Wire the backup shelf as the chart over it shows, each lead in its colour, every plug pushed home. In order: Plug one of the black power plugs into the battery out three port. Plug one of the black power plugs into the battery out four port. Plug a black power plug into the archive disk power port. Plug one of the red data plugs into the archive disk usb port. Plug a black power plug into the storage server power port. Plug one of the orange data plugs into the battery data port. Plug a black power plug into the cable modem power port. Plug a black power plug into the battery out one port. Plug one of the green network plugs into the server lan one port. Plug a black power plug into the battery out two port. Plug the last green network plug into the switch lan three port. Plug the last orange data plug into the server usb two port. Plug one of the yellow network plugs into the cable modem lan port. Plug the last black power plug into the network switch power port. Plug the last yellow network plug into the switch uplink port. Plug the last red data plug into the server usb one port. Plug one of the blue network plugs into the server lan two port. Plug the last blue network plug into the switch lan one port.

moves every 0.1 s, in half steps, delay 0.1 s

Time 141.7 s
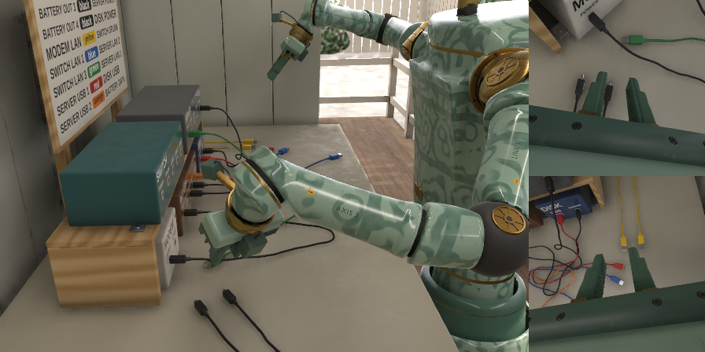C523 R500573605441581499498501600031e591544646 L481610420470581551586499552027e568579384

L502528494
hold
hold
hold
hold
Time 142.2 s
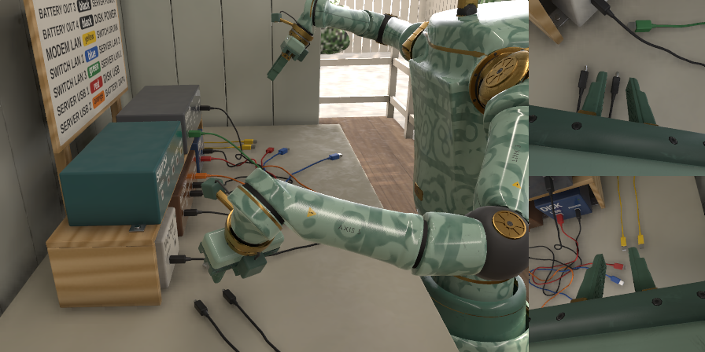C523 R500573606441581499498500600031e591544646 L481612420470581551586499552027e569580384

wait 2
L502496500
hold
L500498500
hold
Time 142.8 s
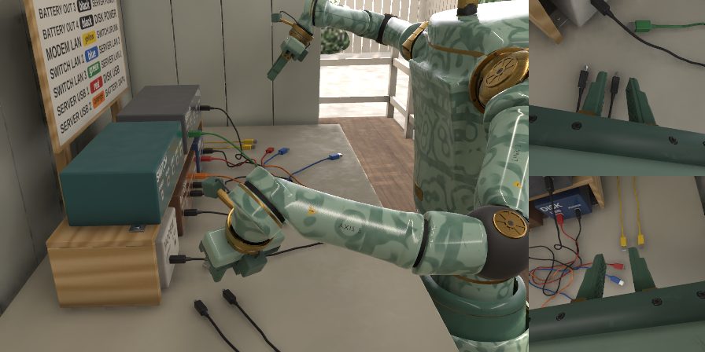C523 R500573606441581499498500600031e591544646 L481612420470581551586499552027e569580384

L502504500
L506522500498498500500
L508540498498496500500
L508548498498496500500
L506544498
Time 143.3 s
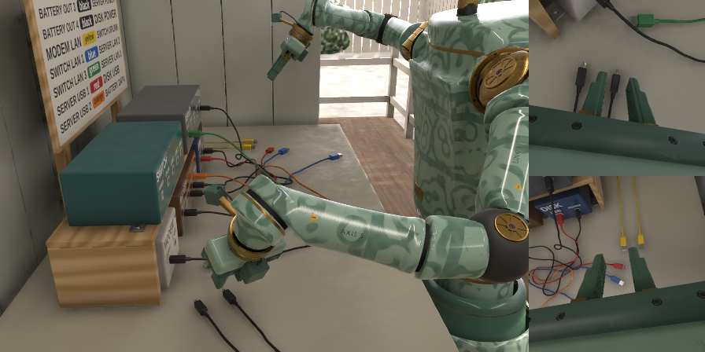C523 R500573606441581499498501600031e591544646 L482618420469581549585500553027e571582384

L504530498
L502518500
L500510500
L500510500
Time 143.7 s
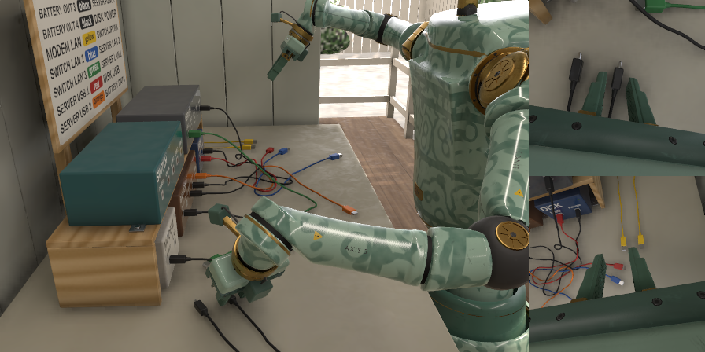C523 R500573606441581499498501600031e591544646 L482624420469582549584500553027e571584385

hold
hold
L500506500498500498473
hold
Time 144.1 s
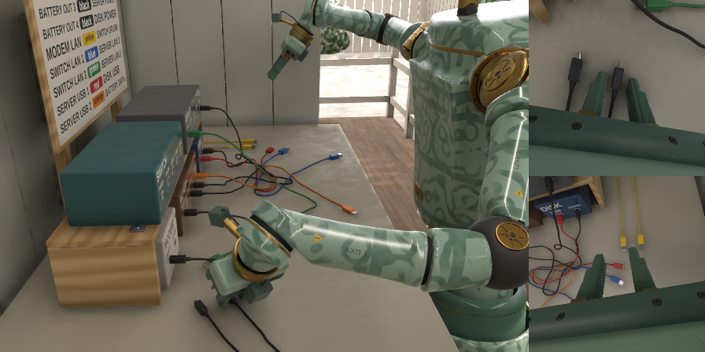C523 R500573606441581499498501600031e591544646 L482624420469581549584500554027e571584385

hold
hold
hold
hold
L500478500
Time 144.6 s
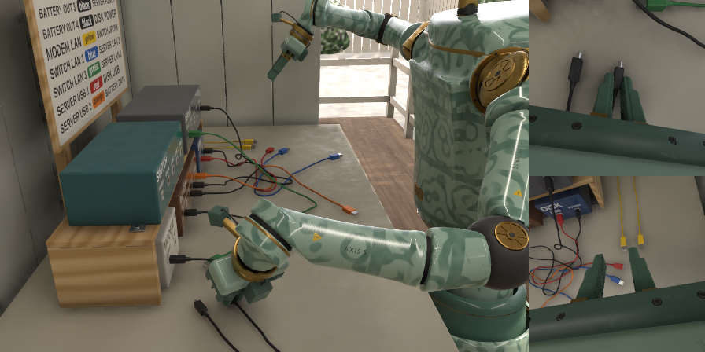C523 R500573606441581499498501600031e591544646 L482624420469582548584500554011e571584385

L498446504500498500500
L490414514500494500500
L482402528502490500500
L471402542500484500500
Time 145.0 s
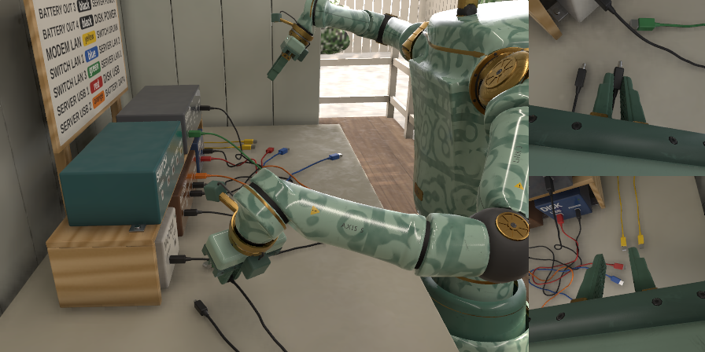C523 R500573606441581499498500600031e591544646 L480609422467582547582500557011e568578383

L465406551500480500500
L463408557500480500500
L465410557502480500500
L465414561502476502500
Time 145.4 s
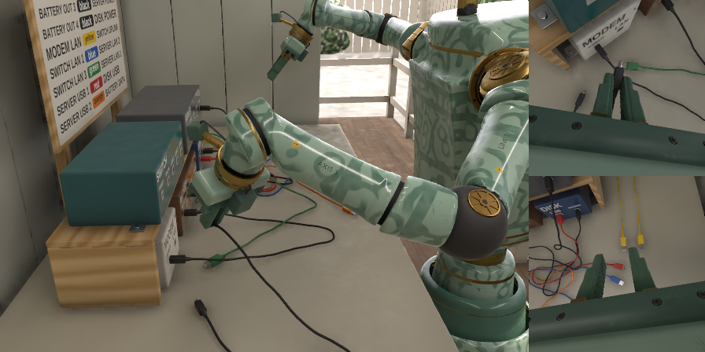C523 R500573606441581499498500600031e591544646 L472587435460582541571500570011e558572387

L467420565500474502500
L473434578500470500500
L481454590500466500500
L492486598500462500500e453494549
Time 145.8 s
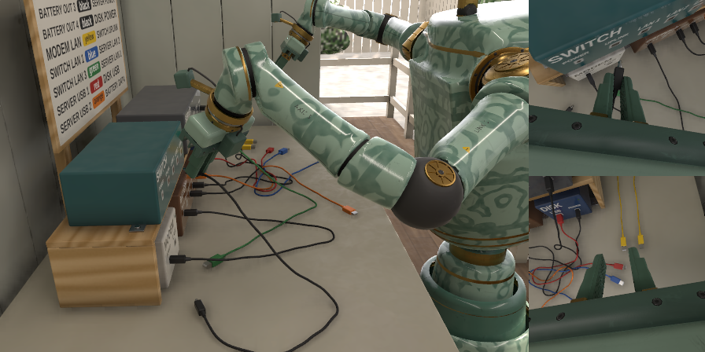C523 R500573606441581499498500600031e591544646 L467576450453582532556500583011e546565395

L506516600500462500500e461508551
L517542592500466500500
L523558584502468500500
L527568578502470500500
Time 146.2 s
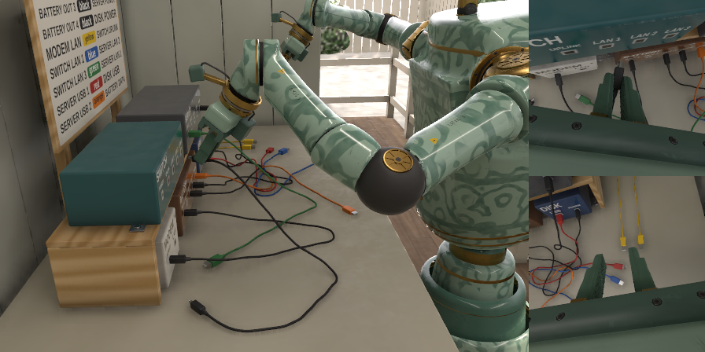C523 R500573606441581499498500600031e591544646 L469583469446582519533500594011e539568406

L529572576500472500500
L531572577500472500500
L529572574500472500500
L523572570500472500500
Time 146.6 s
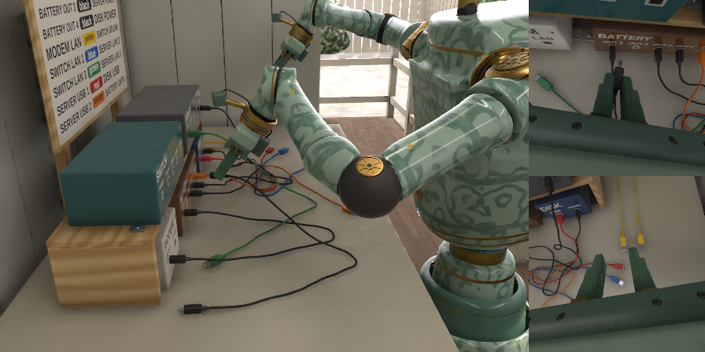C523 R500573606441581499498500600031e591544646 L476600487443582506510500599011e535575418

L513572564500476500500
L489562546500482500500
L470552526500490500500
L458538509
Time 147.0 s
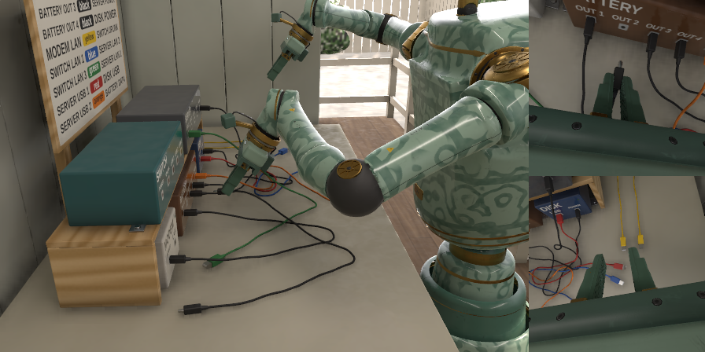C523 R500573606441581499498500600031e591544646 L473612496443582499499500600011e533581430

L460526499
L474514498
hold
hold
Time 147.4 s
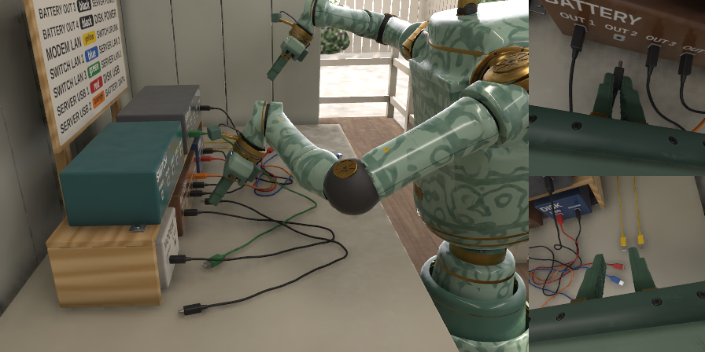C523 R500573606441581499498500600031e591544646 L468616496442582499499500600011e533582433

hold
hold
L488498492
L476496486
L474496488
